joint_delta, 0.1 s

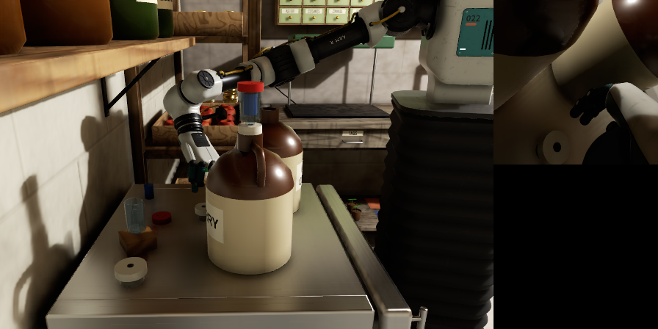R joints 9 65 65 99 -72 -82, 384 -599 66, 10 -8 -99, 63 78 0, 65, tips 15 7 124, 24 87 125, 6 87 125, -10 40 66, -22 39 60. Torso joints 416. Base. Camera 1153 -311 415, -92 -23 -32, -24 97 0

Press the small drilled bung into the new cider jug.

R504498497498496500501t500500500i500500500m500500500r500500500l500500500 B500500500
